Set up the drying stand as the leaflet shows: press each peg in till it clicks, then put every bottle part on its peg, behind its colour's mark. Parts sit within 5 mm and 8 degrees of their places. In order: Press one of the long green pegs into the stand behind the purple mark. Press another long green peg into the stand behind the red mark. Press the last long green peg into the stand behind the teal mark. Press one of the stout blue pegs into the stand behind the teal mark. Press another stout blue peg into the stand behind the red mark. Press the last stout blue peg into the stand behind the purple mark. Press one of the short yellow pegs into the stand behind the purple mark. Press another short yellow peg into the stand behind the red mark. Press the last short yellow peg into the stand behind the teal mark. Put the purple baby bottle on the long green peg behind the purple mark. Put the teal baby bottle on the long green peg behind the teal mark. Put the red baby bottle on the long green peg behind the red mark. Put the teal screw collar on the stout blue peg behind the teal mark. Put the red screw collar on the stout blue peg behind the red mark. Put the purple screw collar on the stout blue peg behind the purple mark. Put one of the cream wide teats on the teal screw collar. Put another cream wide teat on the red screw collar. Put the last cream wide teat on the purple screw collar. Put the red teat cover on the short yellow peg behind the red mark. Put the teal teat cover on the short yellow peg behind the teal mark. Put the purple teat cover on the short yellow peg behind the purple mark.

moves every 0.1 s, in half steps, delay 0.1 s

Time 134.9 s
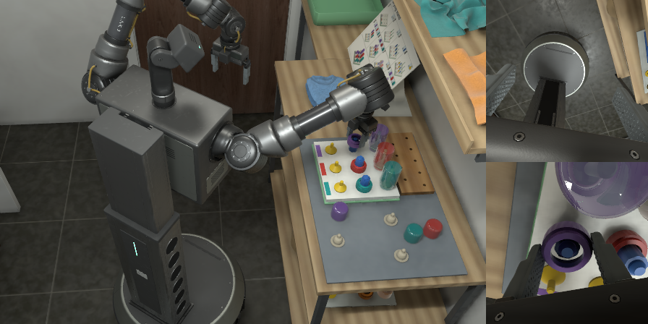C550 R608847564500600500557500418053e593742515 L497796591500600500585500448110e434699592

R500534500
R500526500
R499516499
hold
hold
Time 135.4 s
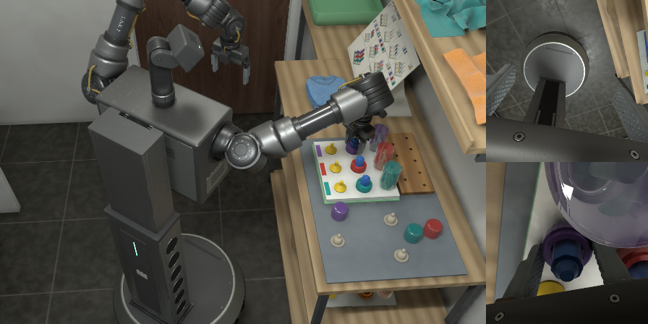C550 R608854564500600500557500418053e594745516 L497796591500600500585500448110e434699592

hold
hold
R501500501500500500517
hold
hold
hold
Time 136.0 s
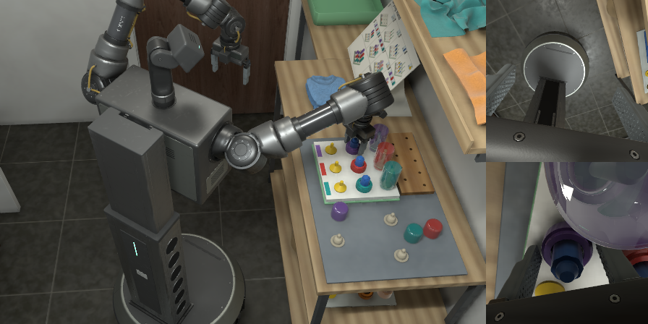C550 R609854564500600500557500418070e594745516 L497796591500600500585500448110e435699592

hold
hold
R499482499
R499454499
R500422500
R499402499
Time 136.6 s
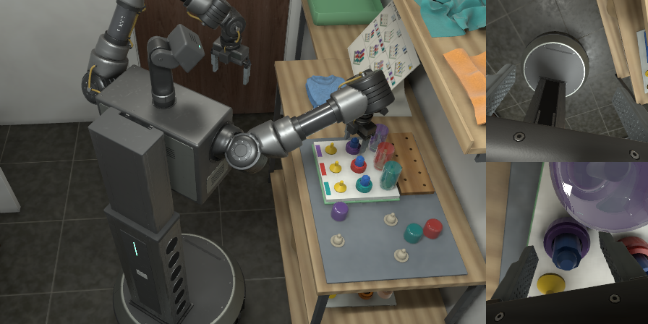C550 R609846564500600500557500418070e593740514 L497796591500600500585500448110e435699592

R501400487
R507412467499500501500
R518436442
R527462417
R531484398e508500407
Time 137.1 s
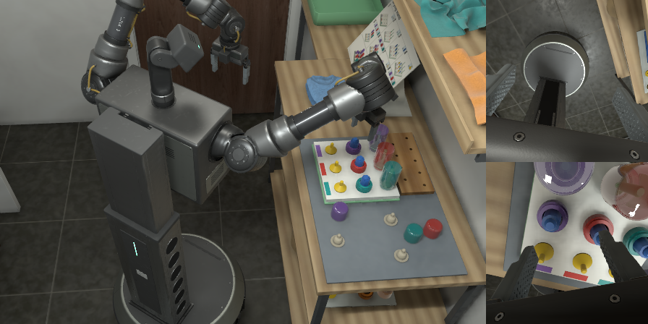C550 R612826553500600500557500418070e589729500 L497796591500600500585500448110e435699592

R532498394
R534504392
R532504394
R531504395
R530504394
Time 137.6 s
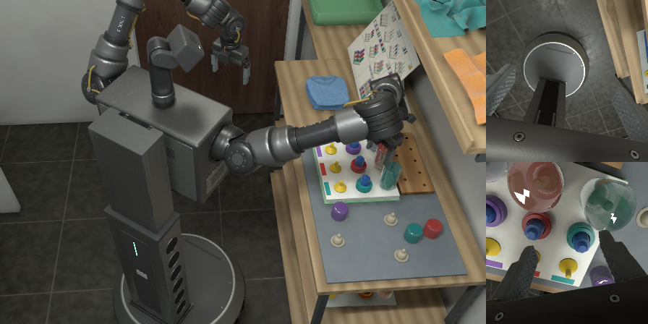C550 R620826526500600500557500418070e590732476 L497796591500600500585500448110e434699592

R531504392
R532504394
R534514395
R531526401
R525548418
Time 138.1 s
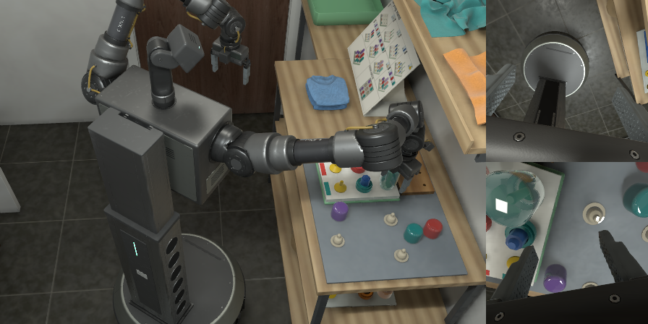C550 R628830499500600500557501418070e588738457 L497796591500600500585500448110e434699592

R517572443
R510586470
R504588490
R501566499
R500532500
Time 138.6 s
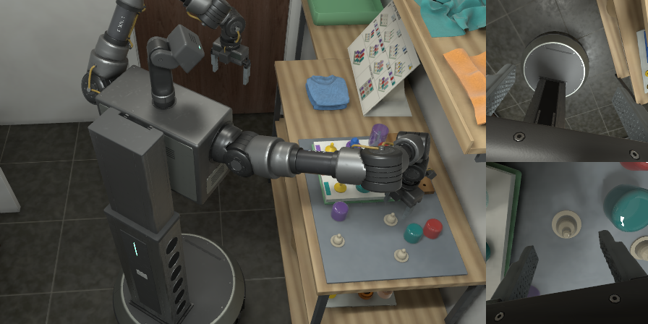C550 R631849492499600500557500418070e592751453 L497796591500600500585500448110e434699592

hold
hold
hold
hold
hold
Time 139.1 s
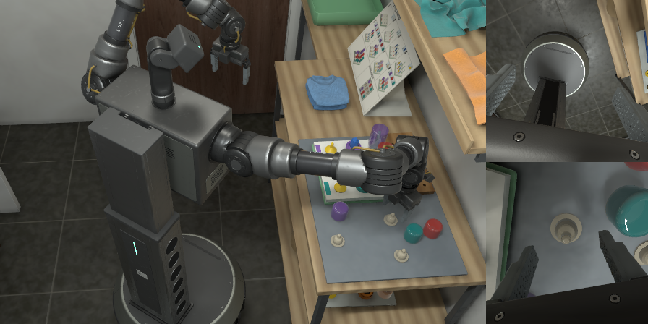C550 R631850492500600500557500418070e592751453 L497796591500600500585500448110e434699592

R499524501500500500480
R499548501
R500558500
R501548499
R500528500
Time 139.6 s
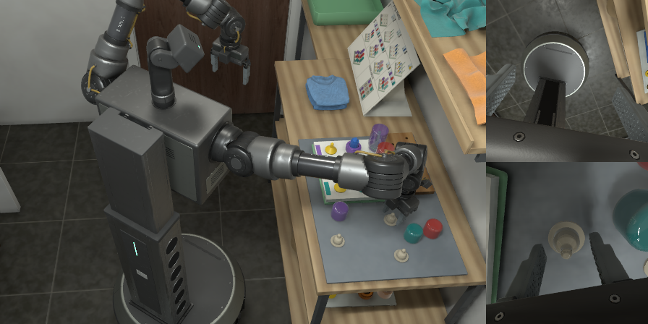C550 R631860492499600499557500418050e594758454 L497796591500600500585500448110e434699592

hold
R499498501
hold
hold
R500500500500500500476
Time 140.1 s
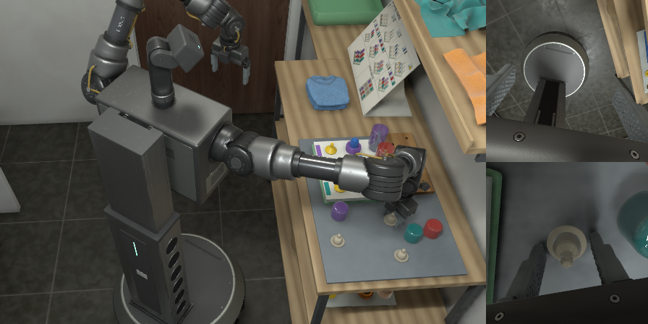C550 R631861492500600500557500418050e595759454 L497796591500600500585500448110e434699592

hold
hold
hold
R500500500
hold
R499488501500500500495
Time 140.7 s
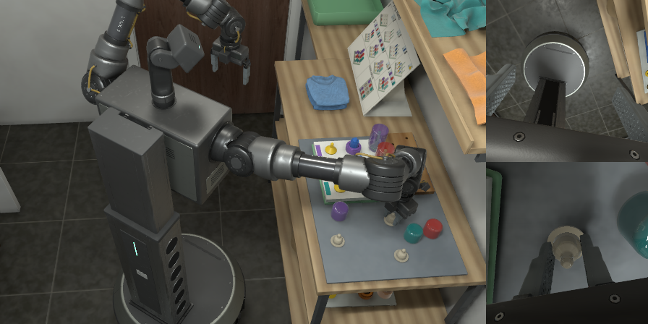C550 R631861492500600500557500418030e595759454 L497796591500600500585500448110e434699592

R496464504
R487444518
R475434537
R465434555
R456438567
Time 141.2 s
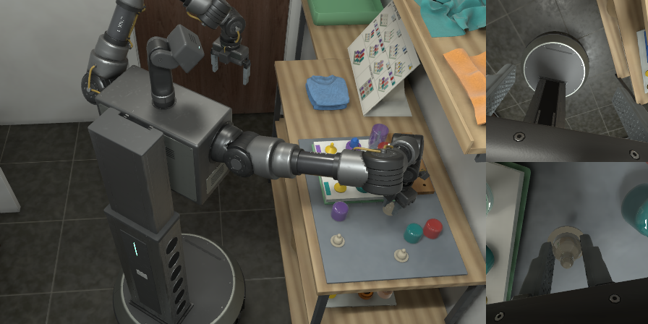C550 R627848499500600500557500418030e593750455 L497796591500600500585500448110e434699592

R453444572
R453446572
R453452569
R458462565
R463486554
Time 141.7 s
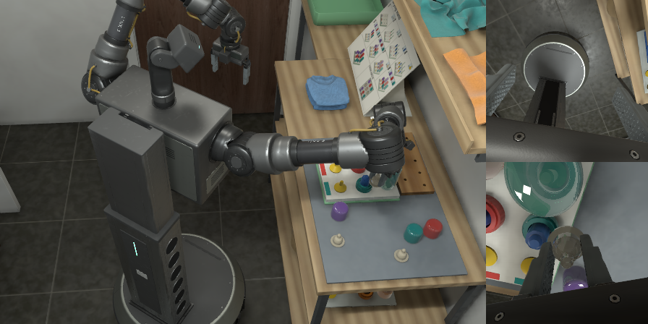C550 R616836515500600499557499418030e592742463 L497796591500600500585500448110e434699592

R476514535
R487526518
R496518507
hold
R500498500
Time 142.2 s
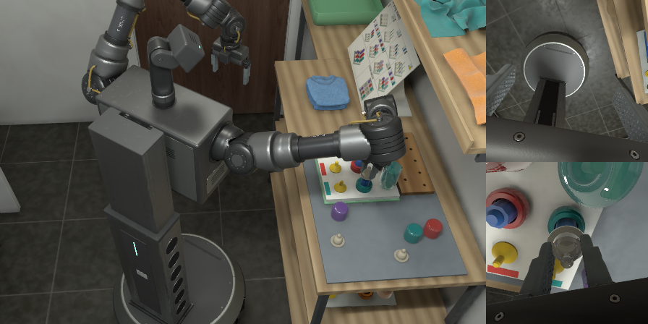C550 R611839521500600499557500418030e593740470 L497796591500600500585500448110e434699592

hold
hold
hold
R501512501
R500522503
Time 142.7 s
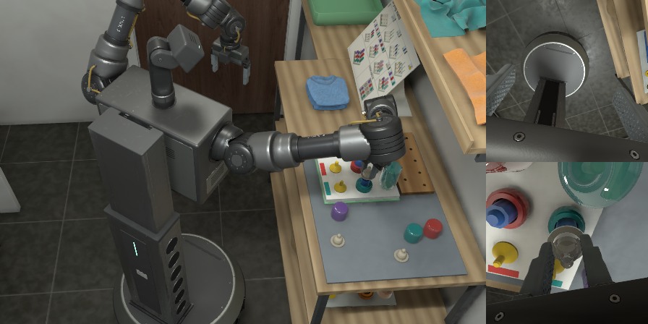C550 R612839521500600500557500418030e594740470 L497796591500600500585500448110e434699592

R499526501
R500520500
R500512500
hold
hold
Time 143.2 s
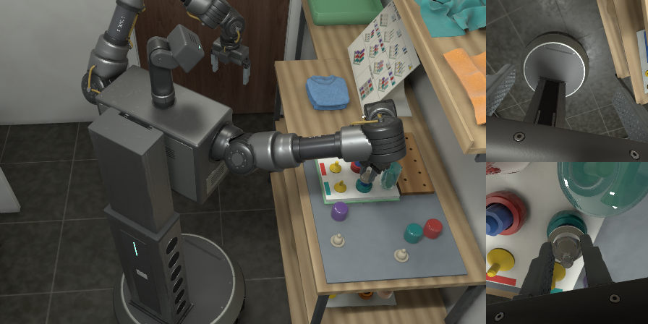C550 R612843522500600500557500418030e595742471 L497796591500600500585500448110e434699592

hold
R500502500500502500520
hold
hold
hold
hold
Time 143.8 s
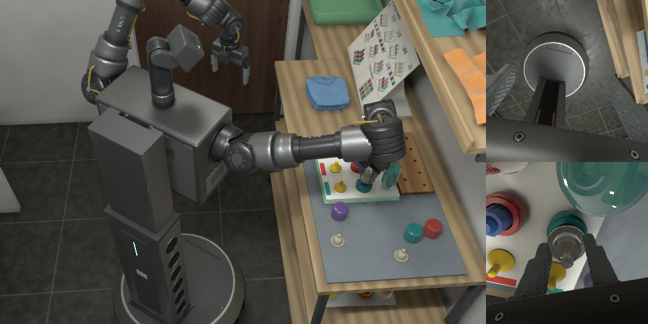C550 R612844522500600500556500417050e595743471 L497796591500600500585500448110e434699592

hold
R497492500
R499468499
R501442496
R507432482
